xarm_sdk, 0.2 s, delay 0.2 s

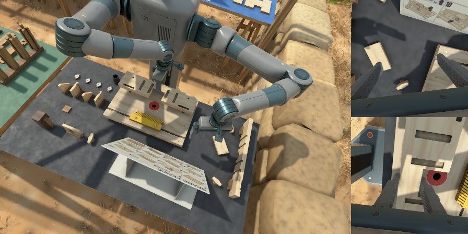R 278 100 913, 0 0 -100, 100 1 0, 46. L 470 408 942, -1 0 -100, 38 -93 0, 128. Base. Camera 875 295 1748, -48 -6 -87, -35 93 13
right.set_servo_cartesian([278.2, 100.1, 913.2, -179.7, 0.3, 90.3])
right.set_gripper_position(303)
left.set_servo_cartesian([470.1, 407.5, 941.6, -179.7, 0.2, 22.1])
left.set_gripper_position(850)
base.move(0.0, 0.0, 0.0)

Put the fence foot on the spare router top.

right.set_servo_cartesian([278.0, 100.7, 903.6, -180.2, -0.1, 90.3])
right.set_gripper_position(236)
left.set_servo_cartesian([470.0, 407.8, 941.5, -179.7, 0.2, 22.1])
